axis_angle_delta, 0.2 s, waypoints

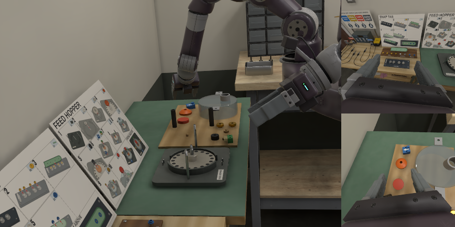R 386 -542 123, -1 -68 -73, -100 2 -1, 68. L 400 349 339, 85 -15 -50, -29 -93 -23, 94. Base. Camera 699 1215 678, -13 -93 -33, -98 18 -10

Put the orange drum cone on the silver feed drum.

right position: -1.0 -5.5 -1.3; rotation: 0.01 0.01 -1.00 6.7
left position: 0.0 0.0 0.0; rotation: 0.68 -0.33 0.66 0.1
base: 0.0 0.0 0.0
